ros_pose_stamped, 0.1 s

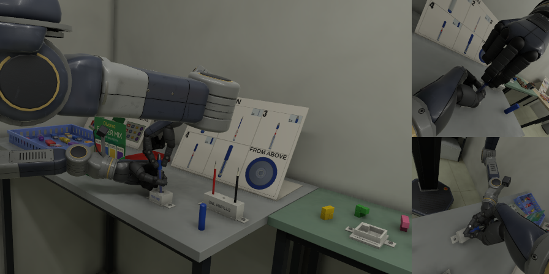R 520 4 973, 5 -7 -100, -62 78 -8, 3, tips 15 37 124, 24 55 125, 6 56 125, -10 40 65, -22 39 59. L 522 -10 918, 10 -96 -26, -99 -11 0, 0, tips 18 -44 121, 18 -49 122, 7 -45 62, -10 -43 55, -22 -42 51. Base. Camera -91 -660 1248, 75 63 -22, 65 -75 8
right_pose: {position: {x: 0.5202, y: 0.0038, z: 0.9732}, orientation: {x: -0.332, y: 0.942, z: -0.041, w: 0.010}}
right_gripper: {position: 0.0034}
right_thumb: {thumb_x: 0.0152, thumb_y: 0.0368, thumb_z: 0.1238}
right_index: {index_x: 0.0240, index_y: 0.0548, index_z: 0.1254}
right_middle: {middle_x: 0.0065, middle_y: 0.0556, middle_z: 0.1253}
right_ring: {ring_x: -0.0100, ring_y: 0.0404, ring_z: 0.0648}
right_little: {little_x: -0.0216, little_y: 0.0392, little_z: 0.0588}
left_pose: {position: {x: 0.5221, y: -0.0102, z: 0.9178}, orientation: {x: 0.590, y: -0.530, z: 0.452, w: 0.408}}
left_gripper: {position: 0.0000}
left_thumb: {thumb_x: 0.0175, thumb_y: -0.0435, thumb_z: 0.1213}
left_index: {index_x: 0.0177, index_y: -0.0486, index_z: 0.1224}
left_middle: {middle_x: 0.0066, middle_y: -0.0451, middle_z: 0.0623}
left_ring: {ring_x: -0.0101, ring_y: -0.0433, ring_z: 0.0555}
left_little: {little_x: -0.0219, little_y: -0.0419, little_z: 0.0508}
base: {forward: 0.0000, left: 0.0000, turn_left: 0.000}

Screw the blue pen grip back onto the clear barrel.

right_pose: {position: {x: 0.5194, y: 0.0040, z: 0.9732}, orientation: {x: -0.120, y: 0.992, z: -0.037, w: 0.021}}
right_gripper: {position: 0.0001}
right_thumb: {thumb_x: 0.0161, thumb_y: 0.0474, thumb_z: 0.1200}
right_index: {index_x: 0.0226, index_y: 0.0499, index_z: 0.1233}
right_middle: {middle_x: 0.0058, middle_y: 0.0501, middle_z: 0.1226}
right_ring: {ring_x: -0.0100, ring_y: 0.0404, ring_z: 0.0619}
right_little: {little_x: -0.0205, little_y: 0.0397, little_z: 0.0560}
left_pose: {position: {x: 0.5256, y: 0.0023, z: 0.9167}, orientation: {x: 0.594, y: -0.525, z: 0.456, w: 0.404}}
left_thumb: {thumb_x: 0.0205, thumb_y: -0.0722, thumb_z: 0.1047}
left_index: {index_x: 0.0237, index_y: -0.0212, index_z: 0.1045}
left_middle: {middle_x: 0.0066, middle_y: -0.0452, middle_z: 0.0622}
left_ring: {ring_x: -0.0102, ring_y: -0.0436, ring_z: 0.0552}
left_little: {little_x: -0.0213, little_y: -0.0412, little_z: 0.0510}
